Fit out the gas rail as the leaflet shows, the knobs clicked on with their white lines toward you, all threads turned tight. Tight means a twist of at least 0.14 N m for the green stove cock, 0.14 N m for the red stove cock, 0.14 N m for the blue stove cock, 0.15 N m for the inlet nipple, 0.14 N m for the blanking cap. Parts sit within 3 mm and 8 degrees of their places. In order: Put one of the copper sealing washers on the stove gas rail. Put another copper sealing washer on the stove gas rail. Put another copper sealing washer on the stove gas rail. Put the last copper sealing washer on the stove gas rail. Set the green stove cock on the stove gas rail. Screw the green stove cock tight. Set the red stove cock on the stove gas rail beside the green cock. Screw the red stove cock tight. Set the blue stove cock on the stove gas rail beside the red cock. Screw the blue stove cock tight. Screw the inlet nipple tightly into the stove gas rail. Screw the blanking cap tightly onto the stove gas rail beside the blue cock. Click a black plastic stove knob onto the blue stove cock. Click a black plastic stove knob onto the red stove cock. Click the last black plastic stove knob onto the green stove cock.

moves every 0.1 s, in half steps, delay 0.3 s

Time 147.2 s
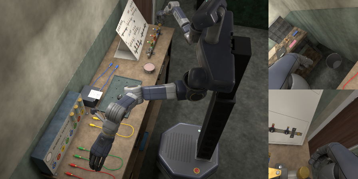C551 R539842701500600500435500576029t514524624i524568625m506568625r490541566l479539559e590808614 L455772378500600500558500581096t515512623i521394624m504394625r487393622l472396602e491766456

R503498451t506507500
R534500463t502503500
R544498503t499500500
R547498530
R557500540
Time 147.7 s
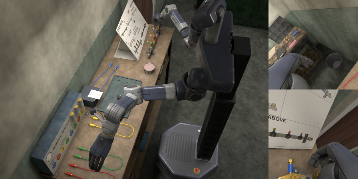C551 R536842690500600501435500576028t517525625i523569625m506569625r490541566l479539559e590815607 L454773378500600500558499581096t515512623i521394624m504394625r487393622l472396602e491766456

R534502540m499492498
R493500546e490464537
R468496536i500495499m500499500
R479496515i500499500m500501500
hold
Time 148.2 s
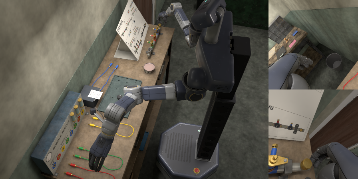C551 R543842699500600500435500576030t515525625i523570626m506568625r490541566l479539559e592812611 L454773378500600500558499581096t515512623i521394624m504394625r487393622l472396602e491766456

hold
R502498499
hold
hold
R492498479
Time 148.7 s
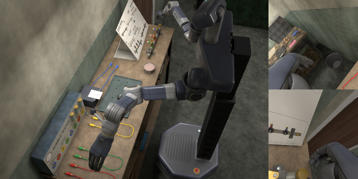C551 R539842702500600500435500576029t514524625i523569626m506569625r490541566l479539559e589807615 L454773378500600500558499581096t515512623i521394624m504394625r487393622l472396602e491766456

R480498463
R466500464t503500500
R460498468t506502500
R484496458t508507500
R519498451t504505499
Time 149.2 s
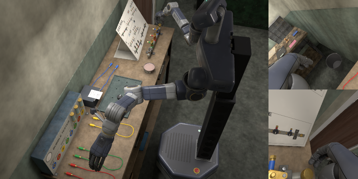C551 R537842698500600500435500576033t509521625i523569626m506569625r490541566l479539559e589810613 L455772378500600500558500581096t515512623i521394624m504394625r487393622l472396602e491766456

R541500482t500501500
R546498521
R551498537
R550500540t499500500m499494499
R514500543m499493499
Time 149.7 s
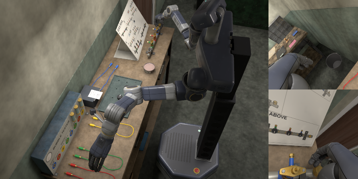C551 R537842691500600500434499575030t516525624i523569626m507572626r490541566l479539559e591815607 L454773378500600501558499581096t515512623i521394624m504394625r487393622l472396602e491766456

R475500539i499493499m500498500
R460498508i500498499
R467498476m500501500
R464498468e497512488
R460498468t505503500
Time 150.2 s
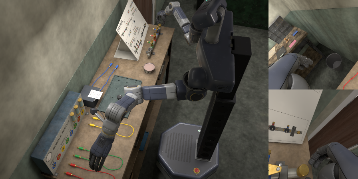C551 R539842700500600500435500576029t514524625i524568625m506568625r490541566l479539559e589809614 L455772378500600500558500581096t515512623i521394624m504394625r487393622l472396602e491766456

R485496460t506507499
R519498451
R540498480t501501500
R545498520t499499500
R552500539
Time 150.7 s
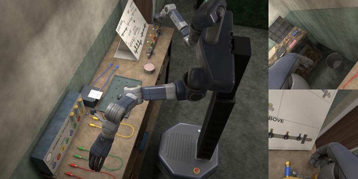C551 R533842692500600500435500576028t516525624i524568625m506569625r490541566l479539559e589812610 L454773378500600500558499581096t515512623i521394624m504394625r487393622l472396602e491766456

R550500540m499494498
R514500543m499493498
R475498539i498493499m500498499
R460496508m500500501
R468498475i500500501
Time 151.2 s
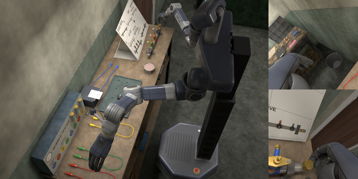C551 R543842697500600500435500576031t515525624i525573626m506569625r490541566l479539559e592812610 L454773378500600500558499581096t515512623i521394624m504394625r487393622l472396602e491766456

R464500468m500501500
R460498468t505503500
R484496458t506507500
R519498451i500500499e523530465
R541498482t500501500
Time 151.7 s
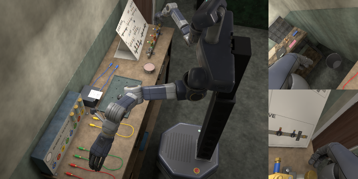C551 R533842696500600500435500576033t513521624i524569626m506569625r490541566l479539559e588811612 L455773378500600500558500581096t515512623i521394624m504394625r487393622l472396602e491766456

R545498520
R551500537
R550500540m499494499
R514498543m499492499
R477498540i498493500m500497500
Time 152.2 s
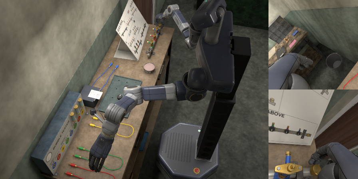C551 R539842693500600500434500575032t515525624i524569625m507575626r490541566l479539559e591814608 L454773377500600501558499581096t515512623i521394624m504394625r487393622l472396602e491766456

R468498501i500497500m501500500
R481498462i500499500m500501500
R494498464i500501500m500501500
R501496486i500501500
hold
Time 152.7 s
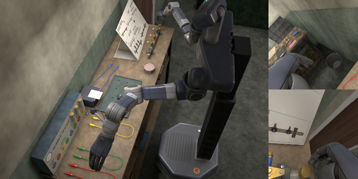C551 R539843697500600500435500576028t514524624i524568625m507568625r490541566l479539559e590811612 L454772378500600500558500581096t515512623i521394624m504394625r487393622l472396602e491766456

hold
hold
hold
R501498497500474500500
R501498497500446500500
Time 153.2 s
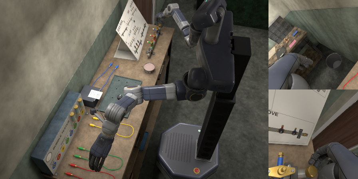C551 R538842695500600500435500576029t515525624i524569625m506569625r490541566l479539559e590812610 L455773378500600500558500581096t515512623i521394624m504394625r487393622l472396602e491766456

R503498501501436502500
R502498499501440502500
R502498499501462502500
hold
R501498497
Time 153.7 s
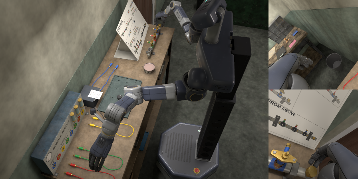C551 R538842695500600500409500541029t515525624i524569625m506569625r490541566l479539559e591805617 L455773378500600500558499581096t515512623i521394624m504394625r487393622l472396602e491766456

Rt500504500i500496500m500496500
Rt500505500i500495500m500495500
R502498499499500498500t500505500i500495500m500495500
Rt500499500i500495500m500495500
Rt500499500i500495500m500497500
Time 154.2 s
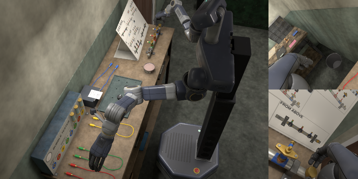C551 R538842695499600500407499536025t515527624i524567625m506567625r490541566l479539559e590804618 L454773378500600500558499581096t515512623i521394624m504394625r487393622l472396602e491766456

Ri500495500m500500499
R502500499i500494500
Rt500506499i499498499m500496499
Rt501515496i499494497m500492498r500500498l500500498
Rt501518495i498493497m499491497r500500497
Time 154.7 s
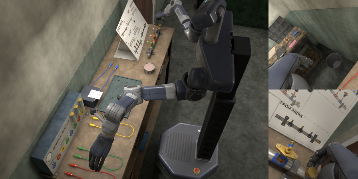C551 R538842695500600500407500536020t515527625i524560626m506563625r490541566l479539559e590804618 L454773378500600500558499581096t515512623i521394624m504394625r487393622l472396602e491766456

Rt501519494i498491497m499491496l500500497
Rt501519494i498491497m499490496r500500497
Rt502522492i498490496m500489495r500500497l501501498
Rt502524491i498489495m500488494l501501498
Rt502527490i498487495m500486494r500500497l500501498
Rt502526490i498488495l500500498
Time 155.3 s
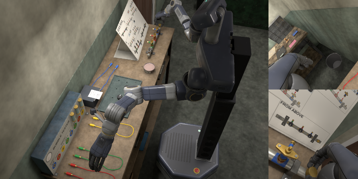C551 R538843695500600500407500536015t515530624i523558625m506561625r490541562l479540556e590804618 L454773378500600500558499581096t515512623i521394624m504394625r487393622l472396602e491766456

R502496499501504502500r500501497l500500498
R504496500501520502500l500501498e509512488
R504496500500538500500t501523492i498490497m499488495
R506496499500548500500t502525491i497489496m499486494r499501499l500501499
R506496499500550500500t504526490m498485493
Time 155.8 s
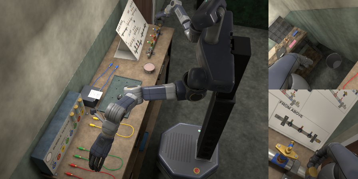C551 R538843695499600500408499539014t516530624i524558625m507562625r490541558l479540552e590804618 L454773378500600500558499581096t515512623i521394624m504394625r487393622l472396602e491766456

R507498500501550497500r499501499
R509498499501550497500t508525490m498483492r500501499
R511496498500550500500
R512496500500552500500
R513496502499552498500
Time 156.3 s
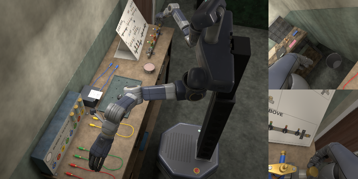C551 R538843695500600500436499577014t511531623i523557625m506564626r490542556l478542551e590813610 L454773378500600500558499581096t515512623i521394624m504394625r487393622l472396602e491766456

R513496499499548498500t508523492m499480491e489504497
R513496499501532497500
Rt510523491
R516496500499506498500
hold
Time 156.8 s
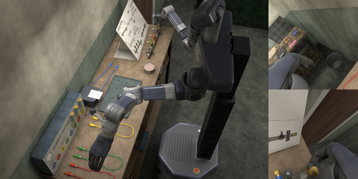C551 R537843695499600501469499595013t511532623i523557625m507565626r490543556l478542551e588815607 L454773378500600500558499581096t515512623i521394624m504394625r487393622l472396602e491766456

R516496500499500498500t509518494i499493497m499484493
R513498499499478498500t503506499i500497499m499494498
R510494501499460498500t500499500i500501500m500501500
R508482502499470498500t499498500i499502500m500502500
R506466499499488498500t498500500i499499500m500500499
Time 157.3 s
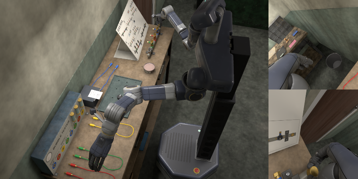C551 R537843695499600501468499595014t512532623i524557625m507565626r490543556l478542551e588815607 L454773378500600500558499581096t515512623i521394624m504394625r487393622l472396602e491766456

R495448477500490500500t499500500i499498499m500501500
R480442449500480500500t500494500i499506499m500506500r500499501l500499501
R467452419500466500500t502485500i500518500m500513500r500497503l500500503
R459462399500454500500t503487500m499510499r500498506l500499504e508514483
R456472391497446499500i500510500m499505499r500499504l501497504e508512483
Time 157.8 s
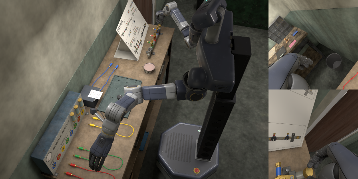C551 R537833690500600501446499584020t511529624i523560625m507569626r490542556l478542551e590813609 L455773378500600500558500581096t515512623i521394624m504394625r487393622l472396602e491766456

R455480389497438499500t502497500i500504500r500500503l501498504e503510486
R454486387497432499500t501499501r500500502l501499504e500510488
R453490385498426501500r500500502e496506493
R453492385498422501500r500500502e492500498
R453494385500420500500r500500502l500500501e487496506
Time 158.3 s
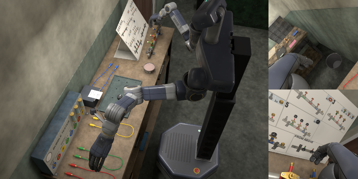C551 R524825661500600501411500545047t514516624i523577625m506578625r490540562l479539558e591817604 L454773378500600500558499581096t515512623i521394624m504394625r487393622l472396602e491766456

R453496385499416498500r500500502
R453498385497412499500
R454500387498412501500
R454500387498412501500
R453502385497412499500
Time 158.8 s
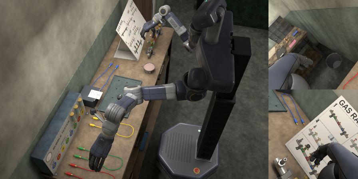C551 R512824633500600501402500478047t514516625i523578625m506578625r490540565l479539560e589817605 L454773378500600501558499581096t515512623i521394624m504394625r487393622l472396602e491766456

R453504385497412499500e438468526
R454504387498414501500e436456534
R456506389498416501500e427446533
R455508389500418500500e410444518
R455510389500420500500e397452493
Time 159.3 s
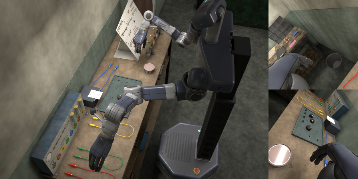C551 R498825598500600500459500409047t514516625i523578625m506578625r490540566l479539560e572809612 L454773378500600500558499581096t515512623i521394624m504394625r487393622l472396602e491766456

R454512387498424501500e390460469
R454514387498430501500e389462453
R455516389498434501500e393462436
R457518391498438501500e397460420
R458526392501446502500e408462406
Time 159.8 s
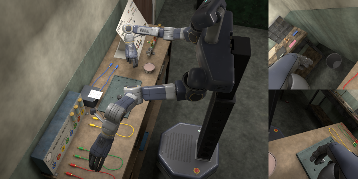C551 R487828571500600500526500403047t514516625i523578625m506578625r490540566l479539560e550798611 L454773378500600500558499581096t515512623i521394624m504394625r487393622l472396602e491766456

R463534401501454502500e422466400
R476542430498468501500
R487544463498482501500
R498528489
R503508501
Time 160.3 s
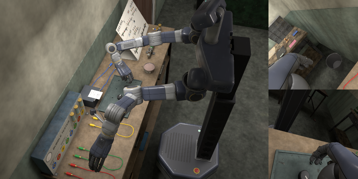C551 R475837541501600500572499431047t514516625i523578625m506578625r490540566l479539560e522787585 L454773377500600501558499581096t515512623i521394624m504394625r487393622l472396602e491766456

hold
hold
hold
hold
hold
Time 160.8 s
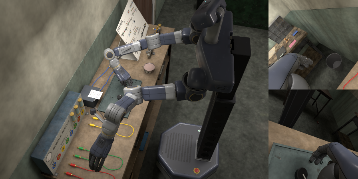C551 R474841539501600500574499433047t514516625i523578625m506578625r490540566l479539560e521787582 L454773378500600501558499581096t515512623i521394624m504394625r487393622l472396602e491766456

R505498504
hold
hold
R503500501
hold
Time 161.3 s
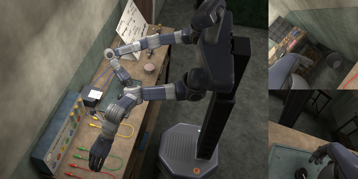C551 R474841539500600500574499433047t514516625i523578625m506578625r490540566l479539560e521787582 L454773378500600501558499581096t515512623i521394624m504394625r487393622l472396602e491766456

R504510502
R505532504501498502500
R505546504
R505546504
R502534503t501506500i500496500m500495500
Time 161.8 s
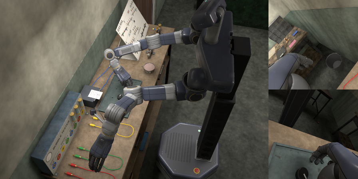C551 R474843539500600500574500433047t514516625i523578625m506578625r490540566l479539560e522788582 L454773377500600501558499581096t515512623i521394624m504394625r487393622l472396602e491766456

hold
Ri500496500m500495500
Rt500505499i500496500m500495500
Rt500505499i500496500m500495500
Rt500504500i500496500m500495500
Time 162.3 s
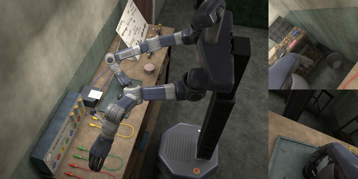C551 R474851540500600500575500433037t515521625i523574625m506573625r490540566l479539560e522790579 L454773377500600501558499581096t515512623i521394624m504394625r487393622l472396602e491766456

Rt500503500i500496500m500495500
Rt500498500i500496500m500501500
Rt500506499i500498500m500497499
Rt502523493i499491497m500490496r500501498l500501498
Rt503531489i499487496m500486494r500500497l501500497
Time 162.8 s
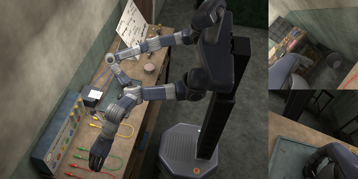C551 R474851540500600500575500433029t515523624i523569625m506568625r490540566l479539560e522790579 L454773378500600501558499581096t515512623i521394624m504394625r487393622l472396602e491766456

Rt503529490r500500497l501501497
R504492500i498486496m499485495r500500497l501501497
R504476500r500500497
R507456512500506500500t503529490i498485496r500500497l500500498
R515440528500516500500e514494550
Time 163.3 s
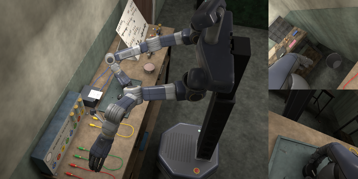C551 R474851540500600500575500433025t516527624i524568625m506567625r490540562l479540556e522790580 L454773378500600501558499581096t515512623i521394624m504394625r487393622l472396602e491766456

R525436553500530500500t503531488i498485495m500485493r500501497l500500498
R536440579500546500500i497484495m500484493l500501498
R544450595498560501500t503535485i497482494m500482492l500501498
R545458601498570501500t504538482i497480493m499481491r499501498l500501498e598534583
R545464601499576498500t504539482
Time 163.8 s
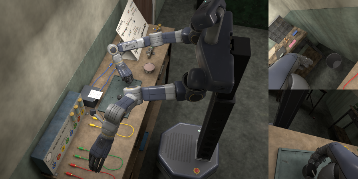C551 R479836551500600501558501418025t516527624i524568625m506567625r490541558l479541553e531792596 L454773377500600501558499581096t515512623i521394624m504394625r487393622l472396602e491766456

R547468600499580498500m499480491r500501499
R546474598501584497500t504538483r500502499
R544476595502586499500
R542478592500584500500e594530508
R541482590500584500500e586526499
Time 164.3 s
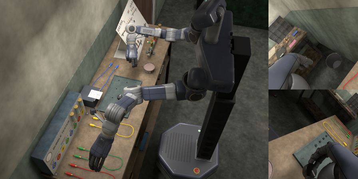C551 R489827576499600500496500400025t516527624i524568625m506567625r490542556l478542551e555801611 L454773378500600501558499581096t515512623i521394624m504394625r487393622l472396602e491766456

R540484588502584499500
R540484588500584500500
R539484586500584500500
R541486585499584498500
R541486585499584498500e536512483
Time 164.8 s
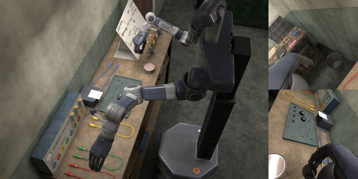C551 R501822604500600500419500441025t516527624i524568625m506567625r490543555l478542551e584812610 L454773378500600501558499581096t515512623i521394624m504394625r487393622l472396602e491766456

R540486588502584499500e528508488
R541488590502584499500e518506491
R543488593502584499500
R543488598502584499500
R544490599500584500500
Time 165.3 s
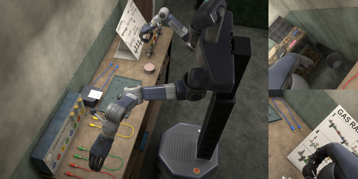C551 R511819626500600500400500510025t516527624i524568625m506567625r490543555l478542551e592816606 L454773378500600501558499581096t515512623i521394624m504394625r487393622l472396602e491766456

R546490603500580500500
R546492606502576499500e493478527
R546494606502570499500e494472532
R548494605502562499500e491472531
R539504586500546500500e491478524
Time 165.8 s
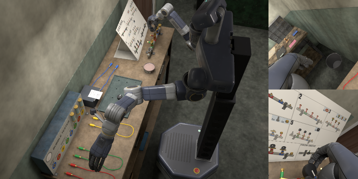C551 R523816653500600499437500578025t516527624i524568625m506567625r490543555l478542551e593815606 L454773378500600501558499581096t515512623i521394624m504394625r487393622l472396602e491766456

R524518555500528500500
R512518528501512497500
R504508510502504499500
hold
R501500497
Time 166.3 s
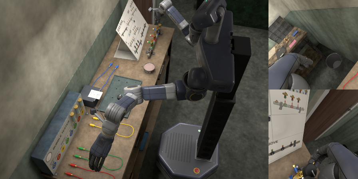C551 R533818676500600499477501597025t516527624i524568625m506567625r490543555l478542551e592810613 L454773378500600500558499581096t515512623i521394624m504394625r487393622l472396602e491766456

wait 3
R501500497
hold
R501498497
hold
hold
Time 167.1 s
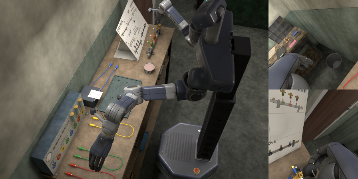C551 R532819677500600500478500597025t516527624i524568625m506567625r490543555l478542551e592810612 L454773378500600500558499581096t515512623i521394624m504394625r487393622l472396602e491766456

R504514500502498499500
R507532500502494499500
R506538499
R504534500
R502528499
R502522499
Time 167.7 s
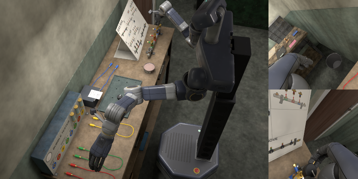C551 R533823676501600501475500597025t516527624i524568625m506567625r490543555l478542551e593812610 L454773378500600501558499581096t515512623i521394624m504394625r487393622l472396602e491766456

hold
R502502499
hold
hold
R502502499500498500500
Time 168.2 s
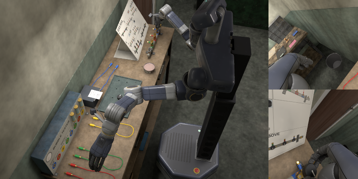C551 R533829677501600501475499597025t516527624i524568625m506567625r490543555l478542551e593815607 L454773378500600500558499581096t515512623i521394624m504394625r487393622l472396602e491766456

R502504499t503530488i498485495m499485493
Rt501511497i499495499m500495498
R503500498500498500500t500499500i500501500m500501500
Rt500498500i500502500m500502500
R502500499t500497500i500503500m500503500
Rt500496500i500503500m500504500
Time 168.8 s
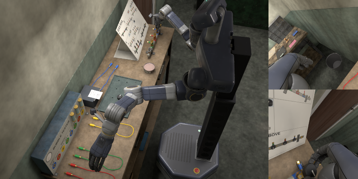C551 R533830677501600501474499597026t516526624i524569625m506567625r490543555l478542551e593815606 L454773378500600501558499581096t515512623i521394624m504394625r487393622l472396602e491766456

Rt499492500i500507500m500507500r500498504l500499504
Rt499494500i500504500m500505500l500499503
Rt499497500i500501500m500502500r500498507l501498506
R502494499r500499504l500499503
R499478498501500502500l500500503
